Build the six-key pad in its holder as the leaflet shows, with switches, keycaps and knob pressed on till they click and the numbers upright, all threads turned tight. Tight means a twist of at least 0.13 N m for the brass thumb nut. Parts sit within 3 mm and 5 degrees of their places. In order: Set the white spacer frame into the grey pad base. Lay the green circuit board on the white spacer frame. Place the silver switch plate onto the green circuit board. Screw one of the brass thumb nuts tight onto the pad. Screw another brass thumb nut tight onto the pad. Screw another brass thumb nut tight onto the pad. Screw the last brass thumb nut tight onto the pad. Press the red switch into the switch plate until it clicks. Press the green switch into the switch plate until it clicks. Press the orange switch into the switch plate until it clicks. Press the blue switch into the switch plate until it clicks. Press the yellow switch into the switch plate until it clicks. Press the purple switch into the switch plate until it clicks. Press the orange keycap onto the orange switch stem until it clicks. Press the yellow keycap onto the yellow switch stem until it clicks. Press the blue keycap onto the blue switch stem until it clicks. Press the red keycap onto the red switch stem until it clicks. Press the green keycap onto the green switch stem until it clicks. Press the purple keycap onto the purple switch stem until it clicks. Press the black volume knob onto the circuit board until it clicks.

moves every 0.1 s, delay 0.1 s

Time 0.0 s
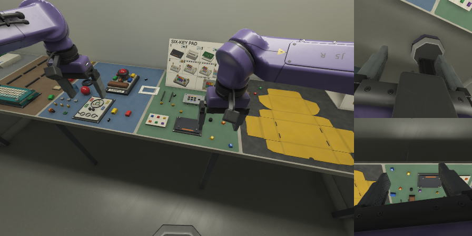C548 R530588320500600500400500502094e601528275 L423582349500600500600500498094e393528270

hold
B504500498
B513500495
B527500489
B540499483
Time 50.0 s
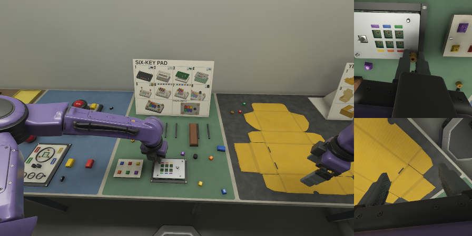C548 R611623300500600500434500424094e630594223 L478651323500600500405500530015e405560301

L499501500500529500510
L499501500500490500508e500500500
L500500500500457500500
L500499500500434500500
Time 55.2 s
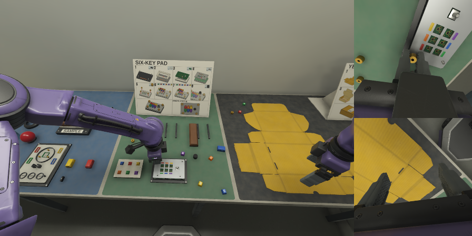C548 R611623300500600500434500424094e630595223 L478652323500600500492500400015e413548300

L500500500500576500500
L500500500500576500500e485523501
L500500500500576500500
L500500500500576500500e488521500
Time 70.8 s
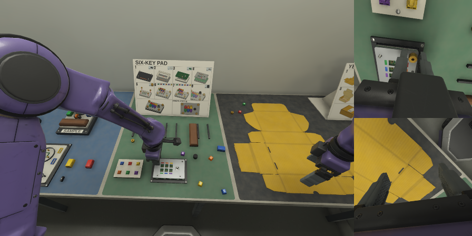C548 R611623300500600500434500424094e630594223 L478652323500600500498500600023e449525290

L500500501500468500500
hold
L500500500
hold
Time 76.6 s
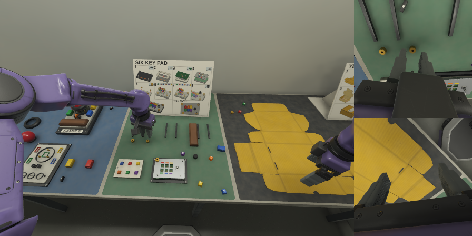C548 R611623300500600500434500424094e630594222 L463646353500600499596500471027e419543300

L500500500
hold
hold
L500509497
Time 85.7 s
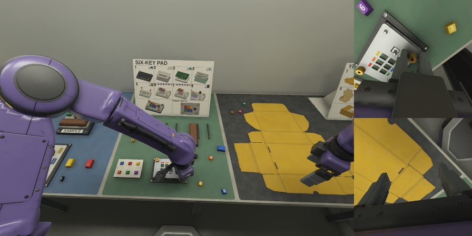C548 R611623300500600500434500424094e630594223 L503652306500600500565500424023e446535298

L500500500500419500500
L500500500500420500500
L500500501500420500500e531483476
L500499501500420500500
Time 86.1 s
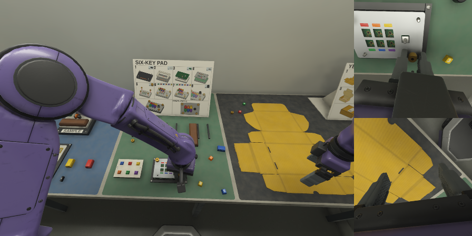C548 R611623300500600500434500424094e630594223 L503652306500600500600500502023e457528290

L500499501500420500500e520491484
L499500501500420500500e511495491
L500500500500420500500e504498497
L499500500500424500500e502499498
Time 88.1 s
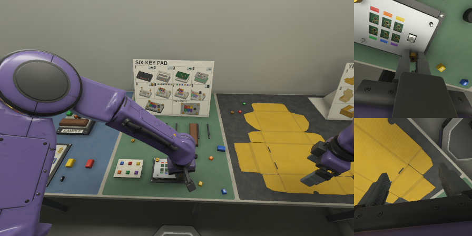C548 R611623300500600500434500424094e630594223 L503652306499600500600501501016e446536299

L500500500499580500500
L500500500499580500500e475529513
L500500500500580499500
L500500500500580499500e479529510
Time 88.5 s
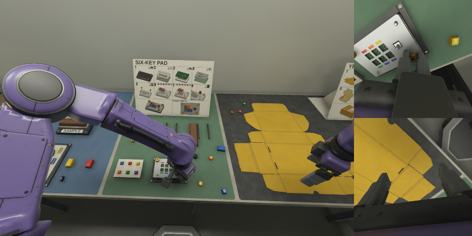C548 R611623300500600500434500424094e630594223 L503651306499600500565500424016e437544304

L501500500500580499500
L501500500500580500500e483528507
L501500500500580500500
L501500500500580500500e486527505
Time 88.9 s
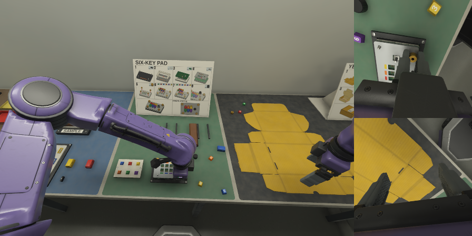C548 R611623300500600500434500424094e630595223 L503652306500600500473500404016e430555307

L500500500500580500500
L500500500500580500500e488525503
L500500500500581500500
L500500500500581500500e489525502
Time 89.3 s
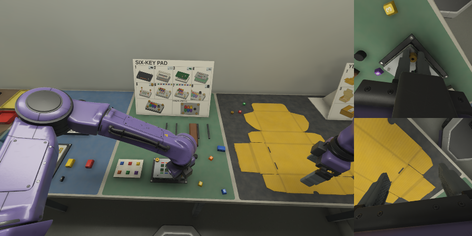C548 R611623300500600500434500424094e630594223 L503652306500600500414500449016e427561308

L500500500499581500500
L500500500499580500500e492523501
Re500501500 L500500500500580500500e492523500
L500500500500576500500
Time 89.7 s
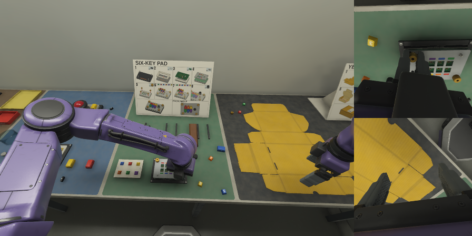C548 R611624300500600500434500424094e630595222 L503653306500600500410500544016e423571308

L500500500500556500500
L500500500500529500510
L500500500500489500507e499500500
L500500500500456499500
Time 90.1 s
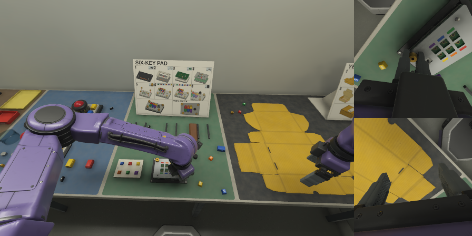C548 R611623300500600500434500424094e630595223 L503652306500600500448500585024e423573308

L500500499500434499500e504486500
L500500499500425500500
L500500499500421500500e508480500
L500500500500420500500
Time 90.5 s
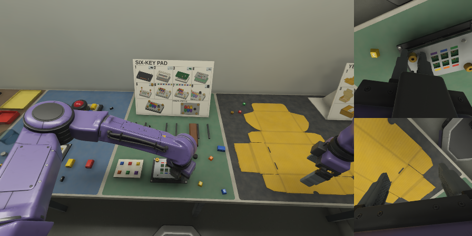C548 R611623300500600500434500424094e630594223 L503652306500600500406500535023e424567308

L500500500500420500500e508479499
L500500500500420500500
L499500500500420500500e510479498
L500499500500420500500
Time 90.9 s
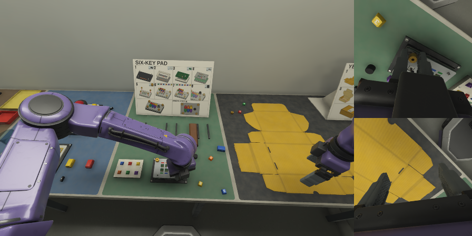C548 R611623300500600500434500424094e630595223 L503652306500600500413500451023e427560308

L500499500500420500500e512477496
L500500500500420500500
L499500500500419500500e514476494
L500500500500419500500
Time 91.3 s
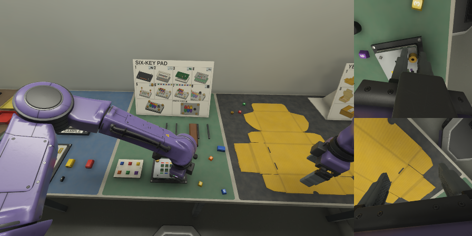C548 R611623300500600500434500424094e630595223 L503652306500600500482500402023e432552306

L500499500500420500500e517475492
L500499500500420500500
L500499500500420500500e520474489
L500500500500420500500
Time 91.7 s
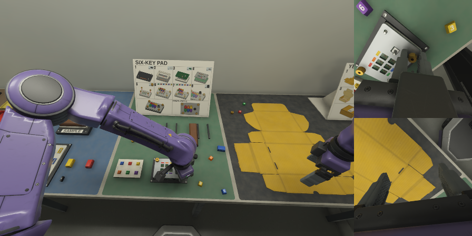C548 R611623300500600500434500424094e630595223 L503652306500600500564500423023e438544303

L500500500500420500500e524474486
L500500500500420500500
L499500500500420500500e527474482
L499500501500420500500
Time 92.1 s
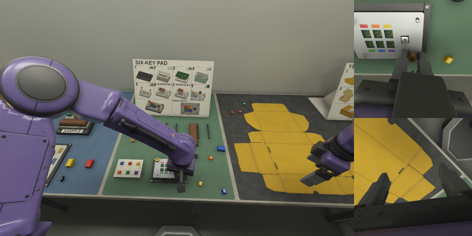C548 R611623300500600500434500424094e630595223 L503652306500600500600500500023e446536298

L499500501500420500500e530477478
L500499501501420500500e531479476
L500499500501420500500
L500499500501424500500
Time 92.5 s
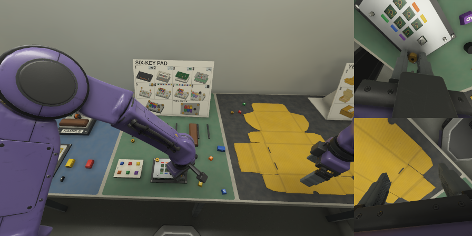C548 R611623300500600500434500424094e630595223 L503652306500600500564500577023e456529291

L500500500500444500500
L500500501500468500500
hold
L499500501500496500500
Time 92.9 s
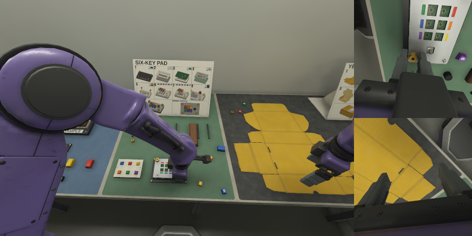C548 R611623300500600500434500424094e630595223 L503652306500600500512500599023e462526287

L499500500
hold
L500500499500504500488
L500500500500525500500e488505510
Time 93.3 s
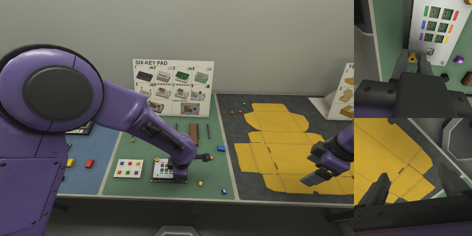C548 R611623300500600500434500424094e630595223 L503652306500600500508500600023e462526286

L500500500500548500500
L500500500500567500500e470514523
L500500500500576499495
L500500500499579499504
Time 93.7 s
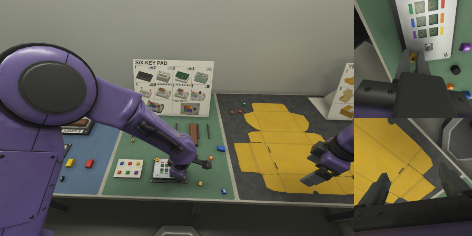C548 R611623300500600500434500424094e630595223 L503652306499600500555500583015e455529292

L500500500499580500500e465524525
L500500500499580500500
L500500500500580500500e467528522
L500500500500580500500
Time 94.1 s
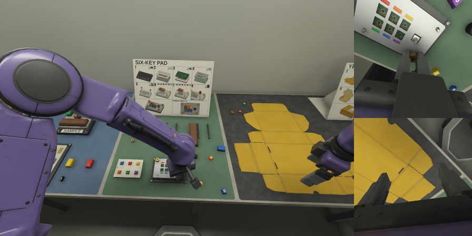C548 R611623300500600500434500424094e630595223 L503652306500600500599500511015e445537299

L500500500500580499500e471530517
L500500500499580500500
L500500500499580500500e476530513
L500500500499580500500
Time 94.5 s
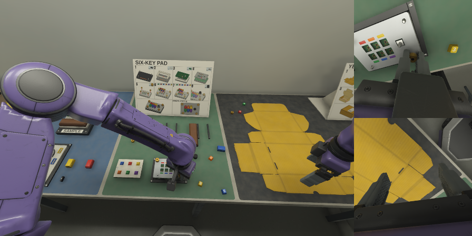C548 R611623300500600500434500424094e630595223 L503652306500600500572500431015e437546304

L500500500500580500500e480528509
L500500500500581499500
L500500500500581499500e483528506
L500500500500581500500
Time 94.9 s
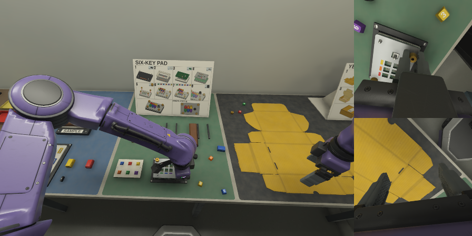C548 R611623300500600500434500424094e630595223 L503652306500600500493500400015e431554307

L500500500500580500500e486528505
L500500500500580500500
L500500500500580500500e488527503
L500500500500581500500
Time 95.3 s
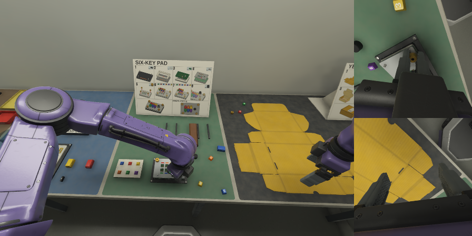C548 R611623300500600500434500424094e630595222 L503652306500600500419500442015e426562308

L500500500499581500500e490524501
L500500500499581500500
L500500500499580500500e491524500
L500500500500580500500
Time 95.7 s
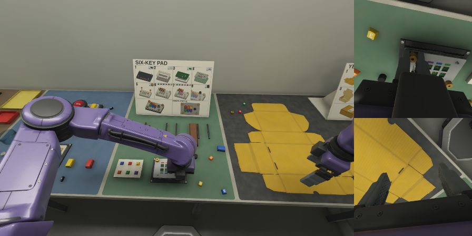C548 R611623300500600500434500424094e630595223 L503652306500600500403500526015e424569308

L500500500500576500500
L500500500500557499500e496514500
L500500500500529499510
L500500500500490500508e499500500
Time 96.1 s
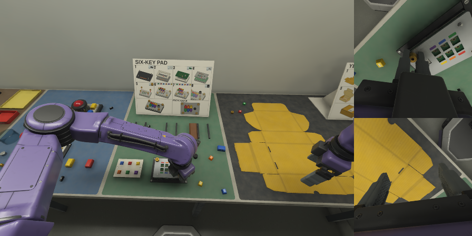C548 R611623300500600500434500424094e630594223 L503651306500600500447500585015e422573308

L500500500500456500500
L500500500500434500500e505485501
L500500500500424500500
L500500500500421500500e507480500
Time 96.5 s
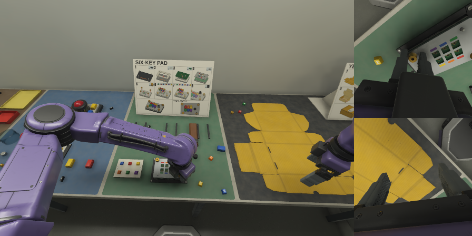C548 R611624300500600500434500424094e630595222 L503652306500600500417500556023e423570308

L500500500500420500500
L500500500500420500500e508480499
L500499500500420500500
L500500499500420500500e510479498
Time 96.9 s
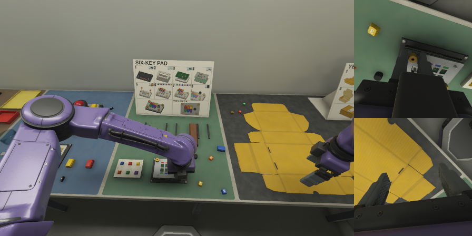C548 R611623300500600500434500424094e630595223 L503652306500600500401500483023e425565308

L500499500500420500500
L499500500500420500500e511476496
L499500500500420500500e513475495
L500500500500420500500e514477495
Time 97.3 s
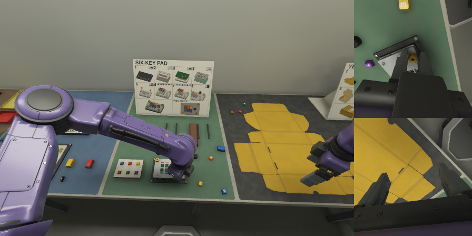C548 R611623300500600500434500424094e630595223 L503652306500600500459500409023e430555307

L500499500500420500500
L500499500500419500500e517475493
L500500500500419500500
L500500500500420500500e520474490
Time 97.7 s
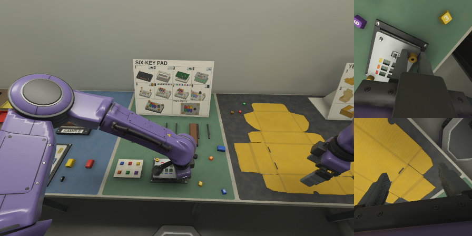C548 R611623300500600500434500424094e630595223 L503652306500600500534500406023e434549305

L500500500500420500500
L500500500500420500500e523474486
L499500500500420500500
L499499500500420500500e526475482
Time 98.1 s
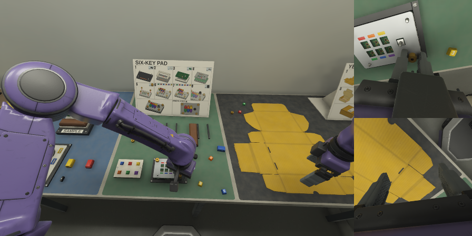C548 R611623300500600500434500424094e630595223 L503652306500600500597500476023e443539300

L499499500500420500500
L500499500500420500500e530477479
L500500500500420500500
L500500501500420500500e531481477
